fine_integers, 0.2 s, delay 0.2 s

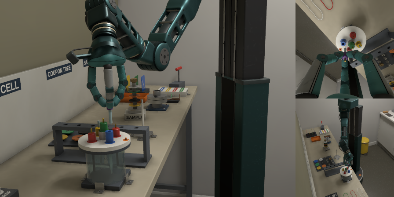R 450 373 223, -1 0 -100, -7 -100 0, 9, tips 0 -12 152, 12 7 152, -12 7 152. Base. Camera 556 1210 423, -23 -95 -23, -97 25 -3
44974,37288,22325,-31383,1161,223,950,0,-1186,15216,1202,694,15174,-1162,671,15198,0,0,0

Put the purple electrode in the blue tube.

45659,38281,22091,-31378,755,25,0,0,509,14313,-694,-504,13882,780,-474,13905,-6,0,-2
